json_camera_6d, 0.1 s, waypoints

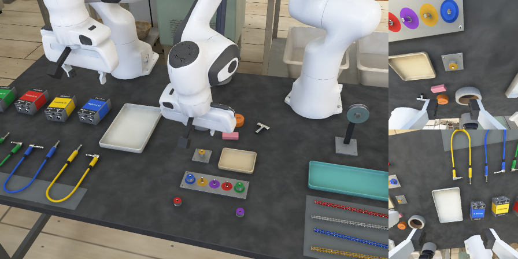R -280 -139 950, 5 76 65, -92 -22 33, 80. L 19 -3 1015, 15 57 81, -92 -22 33, 44. Camera 768, -5 -76 -65
{"right": {"position": [-0.280, -0.139, 0.950], "rotation": [-0.392, 0.615, -0.684, -0.919, -0.222, 0.327], "gripper": 0.080}, "left": {"position": [0.019, -0.003, 1.015], "rotation": [-0.365, 0.790, -0.492, -0.919, -0.223, 0.325], "gripper": 0.044}}

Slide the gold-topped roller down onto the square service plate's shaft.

{"done": true}
